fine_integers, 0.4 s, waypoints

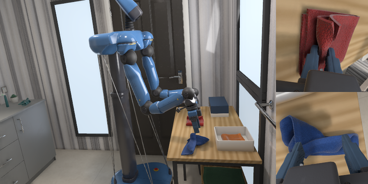R 520 -331 128, 20 -5 -98, 0 -100 5, 70. L 465 74 34, 4 -67 -74, 5 -74 67, 17. Base. Camera 639 -1604 712, -34 91 -25, 94 32 -11
52030,-33088,12755,30724,27,3139,6955,46539,7446,3387,24056,825,292,1666,0,0,0

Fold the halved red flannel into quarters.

52036,-33100,12750,30726,27,3139,6955,46541,6687,3973,24056,826,290,4666,1,15,1
